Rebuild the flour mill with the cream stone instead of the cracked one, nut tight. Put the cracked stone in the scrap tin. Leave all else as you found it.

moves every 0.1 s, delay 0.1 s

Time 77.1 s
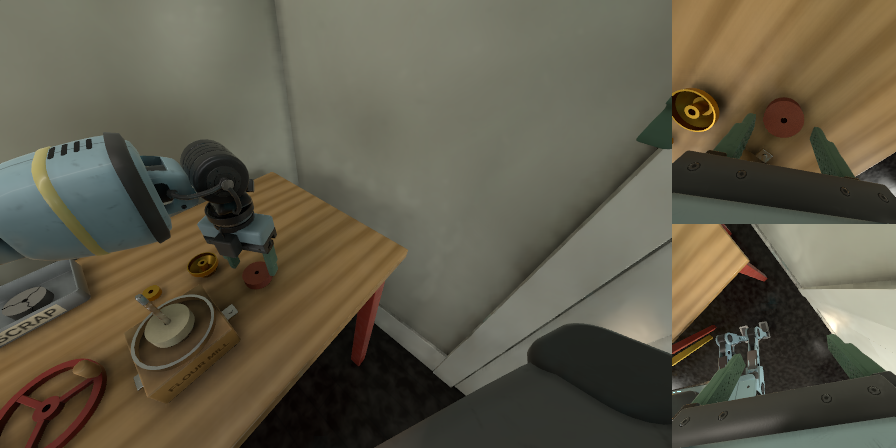C543 R581517301500600500594499535110e629486244 L459591318500600500598500479073e406530263

hold
hold
L500507501
L500513502
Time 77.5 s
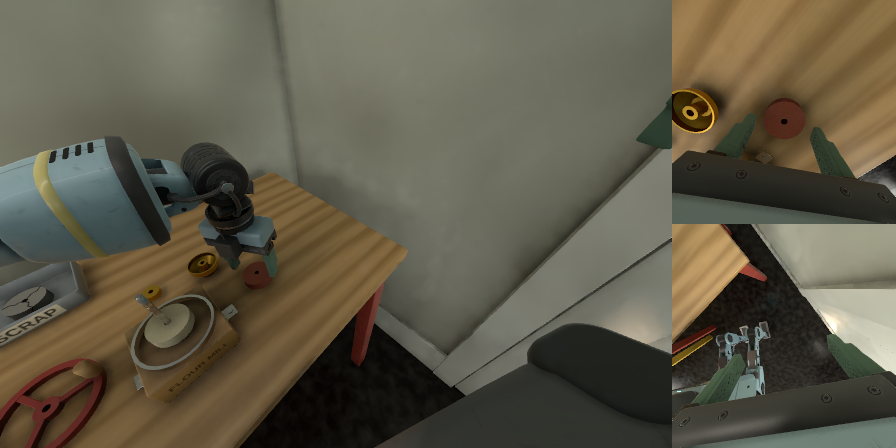C543 R581517301500600500594500535110e629486244 L458592318500600500598500479073e406530263

L500515501
L500512500
L500508500
hold
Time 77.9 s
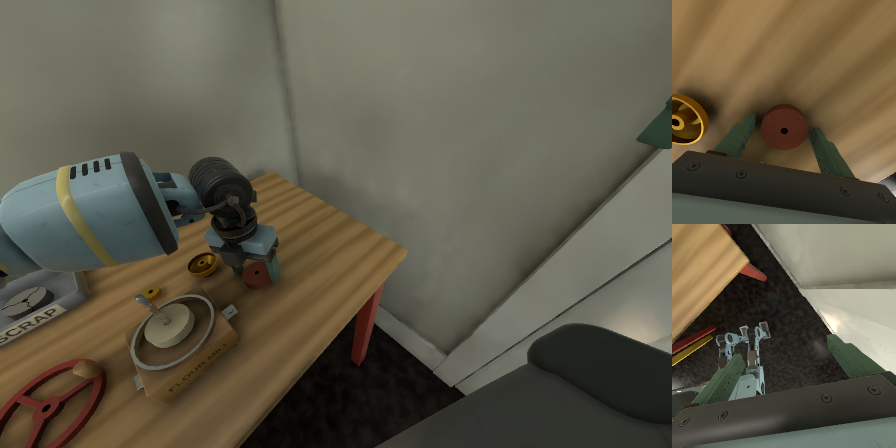C543 R581517301500600500594500535110e629486244 L458598318500600500598500479073e406533263

L500501500
L500500500500500500469
hold
L500500500
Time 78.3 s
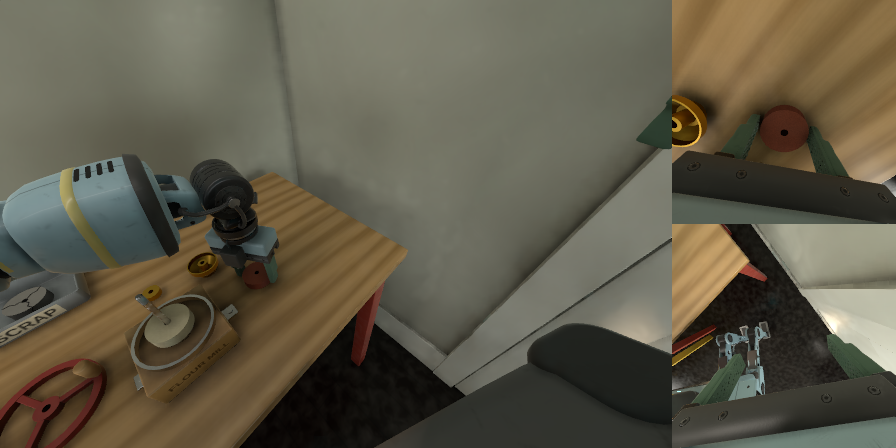C543 R581517301500600500594500535110e629486244 L458598319500600500598500479058e406534263

hold
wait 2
L500490500
L499479499
L498464498
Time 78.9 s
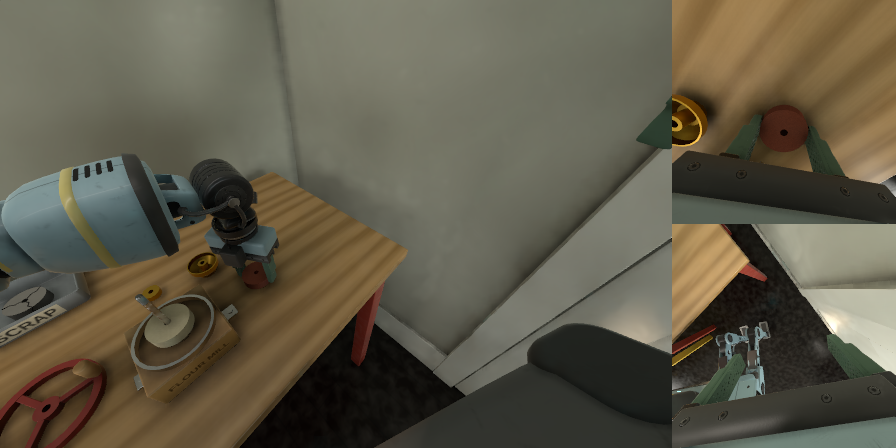C543 R581517301500600500594500535110e629486244 L458597318500600500598500479057e406533263

L497454495
L493448489
L489449482e487473485
L485453476e482474480
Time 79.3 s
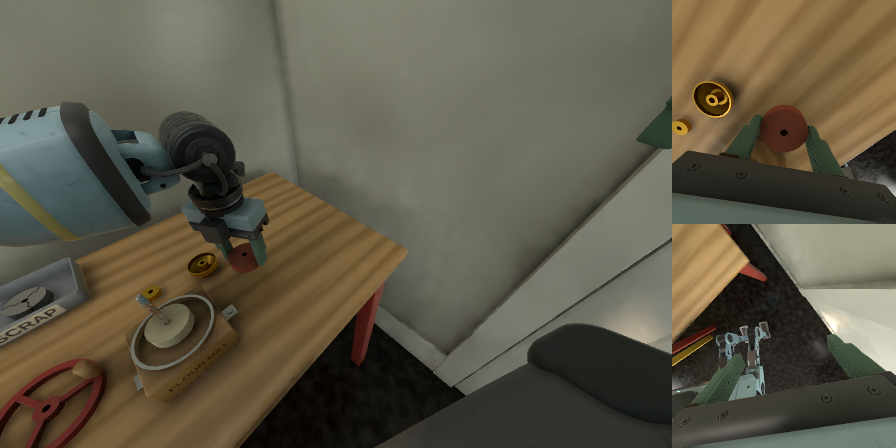C543 R581517301500600500594500535110e629486244 L457579316500600500598500479057e403524260

L481458470499500500500e479476476
L478464465
L476470461
L476479461
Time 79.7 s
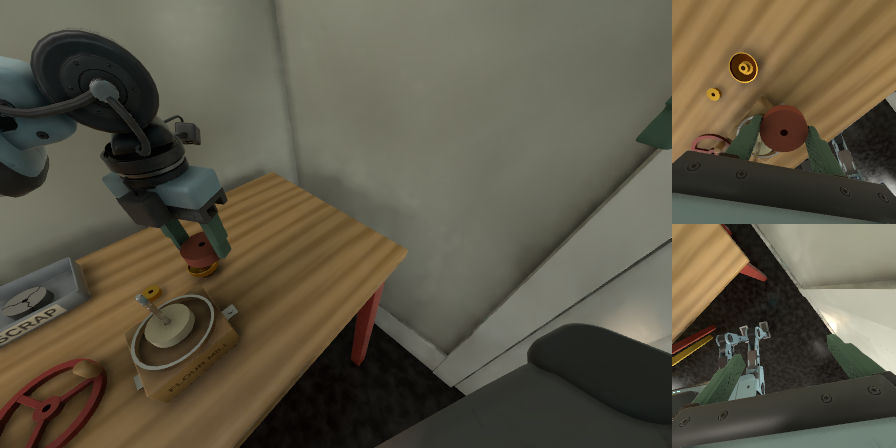C543 R581517301500600500594500535110e629486244 L449560304500600500598500479057e394514250

L477488463
L482500471
L488508481
L494510491
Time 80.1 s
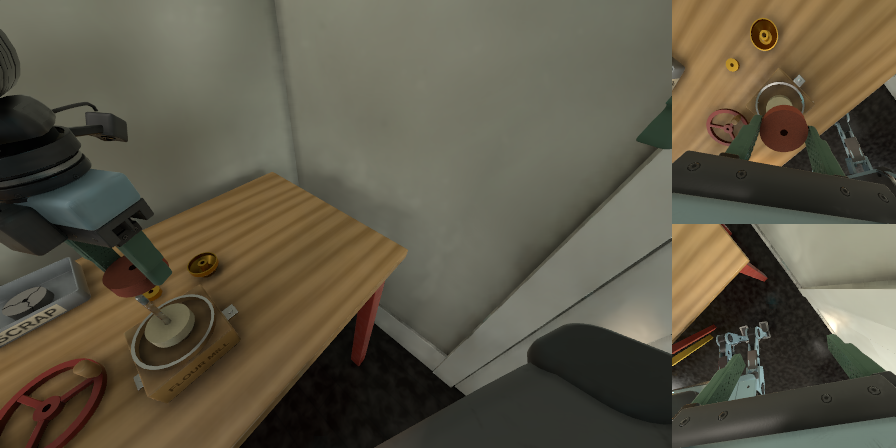C543 R581517301500600500594500535110e629486244 L440555289500600501598500479057e384513238

L498507497
hold
hold
hold
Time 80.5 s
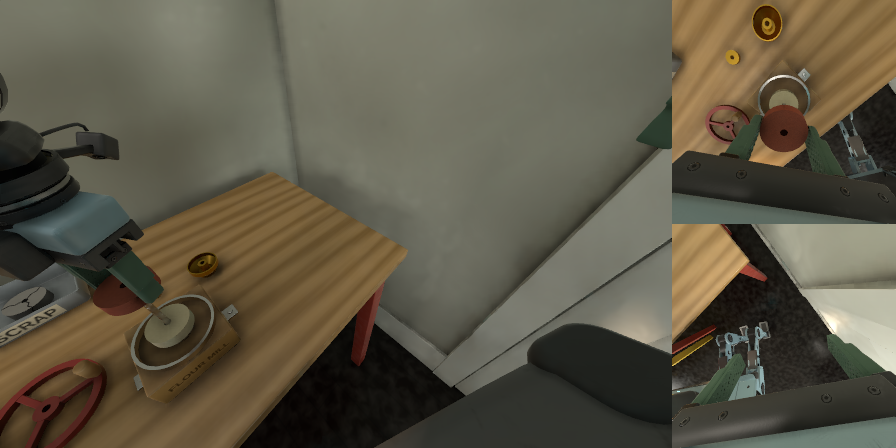C543 R581517301500600500594500535110e629486244 L438558286500600500598500479057e381515236

L500501501
hold
L500503501
L500504500
L500505500
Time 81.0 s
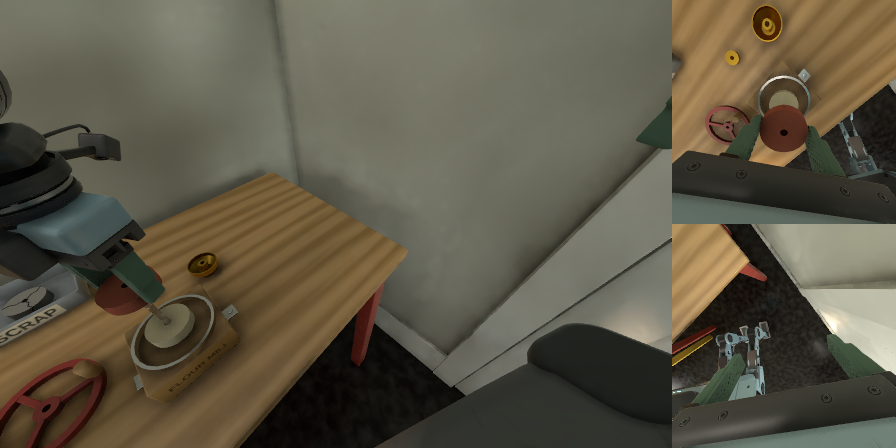C543 R581517301500600500594500535110e629486244 L438558286500600500598500479057e381515236

L500505500
L500506500
L500507500
L500506500
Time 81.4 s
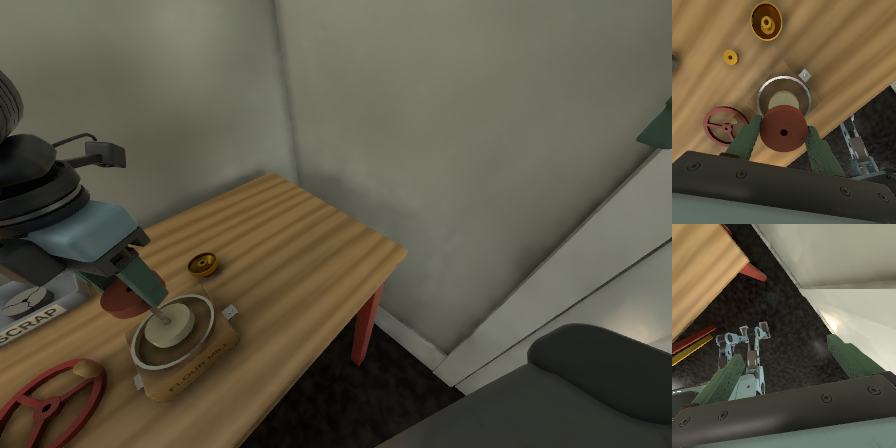C543 R581517301500600500594500535110e629486244 L438561286500600500598500479057e381516236

L500505500
L500505500
L500505500
L500505500
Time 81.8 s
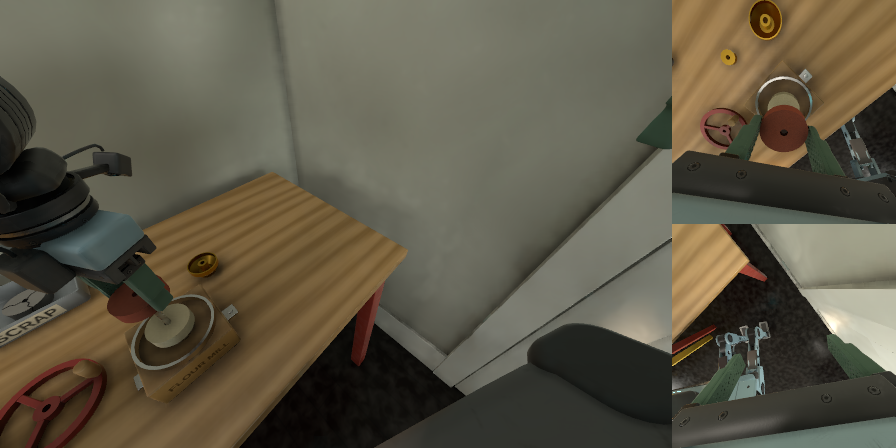C543 R581517301500600500594500535110e629486244 L438563286500600500598500479057e381518236

L500504500
L500500500
hold
hold
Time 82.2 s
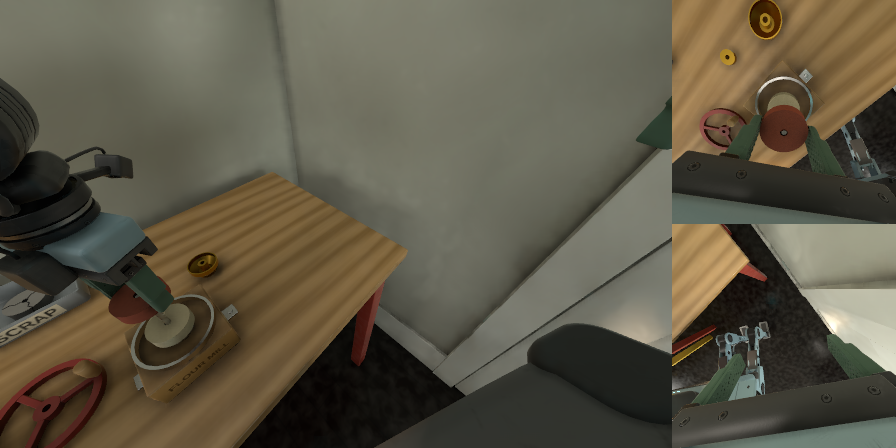C543 R581517301500600500594500535110e629486244 L438564286500600500598500479057e381518236

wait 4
L499500500
L499501500
L500501500
hold
L500502500
hold
L500503500
L500504500
hold
L500500500
hold
hold
hold
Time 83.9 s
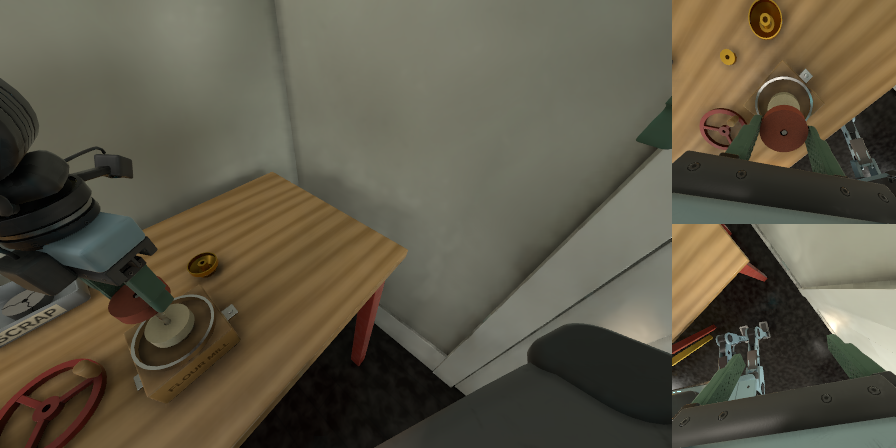C543 R581517301500600500594500535110e629486244 L438564286500600500598500479057e381518236

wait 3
L499500500
L499501499
L500501499
L501501500
hold
